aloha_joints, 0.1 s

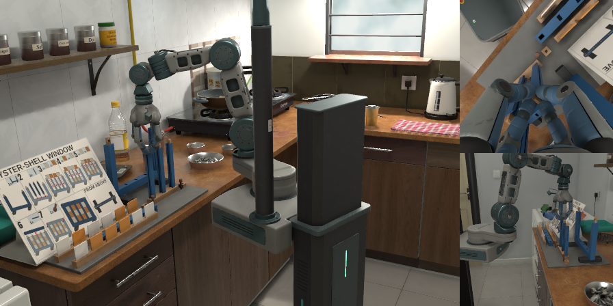R joints 13 -56 6 102 0 71 23, 477 196 1037, 0 0 -100, 94 33 0, 11, tips 0 -15 157, 12 0 158, 0 16 158, -12 0 158. Torso joints 587. Base. Camera -1014 1099 1548, 73 -62 -30, -66 -75 -4
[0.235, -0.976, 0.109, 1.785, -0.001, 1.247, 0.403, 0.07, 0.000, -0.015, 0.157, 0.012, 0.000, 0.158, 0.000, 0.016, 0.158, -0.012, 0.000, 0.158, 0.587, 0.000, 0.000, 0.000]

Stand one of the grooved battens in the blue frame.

[0.235, -0.977, 0.109, 1.786, -0.001, 1.246, 0.403, 0.00, 0.000, 0.007, 0.146, -0.017, 0.000, 0.138, 0.000, -0.016, 0.139, 0.017, 0.000, 0.138, 0.587, 0.000, 0.000, 0.000]
